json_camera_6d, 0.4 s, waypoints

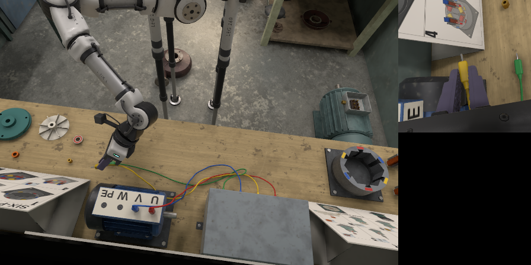R -296 96 750, -65 63 42, -6 -60 80, 12. Camera 854, 4 -46 -89
{"arm": {"position": [-0.296, 0.096, 0.750], "rotation": [-0.756, -0.496, -0.427, -0.061, -0.596, 0.801], "gripper": 0.012}}

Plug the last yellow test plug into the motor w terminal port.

{"arm": {"position": [-0.273, 0.093, 0.694], "rotation": [-0.796, -0.605, -0.008, 0.227, -0.312, 0.922], "gripper": 0.006}}
